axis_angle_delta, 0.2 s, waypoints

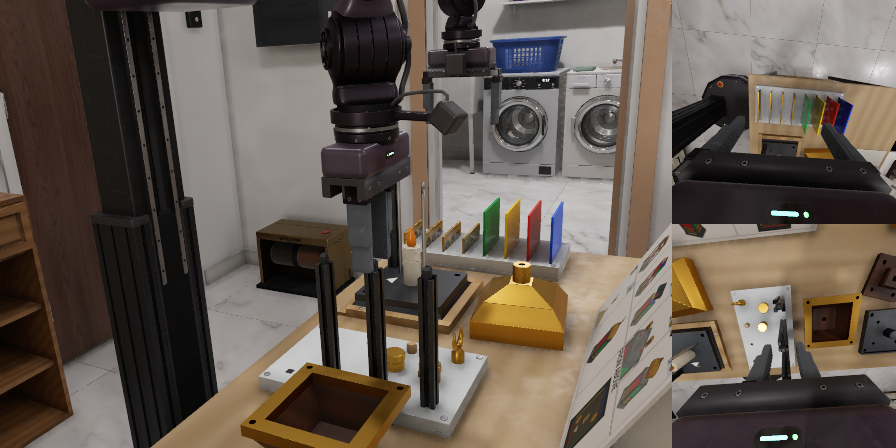R 501 -265 160, 0 0 -100, -1 -100 0, 34. L 432 278 227, 0 0 -100, 100 0 0, 110. Base. Camera 758 -798 376, -47 83 -29, 88 47 -6

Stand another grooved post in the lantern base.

right position: 0.1 0.1 -6.0; rotation: 0.79 -0.60 -0.13 0.4
left position: 0.1 0.1 0.0
base: 0.0 0.0 0.0
